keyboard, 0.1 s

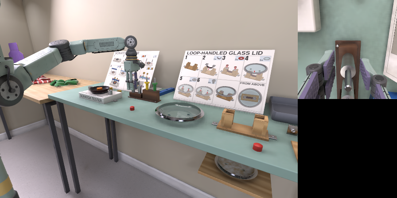R -97 206 892, 0 100 0, 56 0 83, 38. Base. Camera 274, 0 31 95, 100 2 0

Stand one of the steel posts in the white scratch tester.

> f1
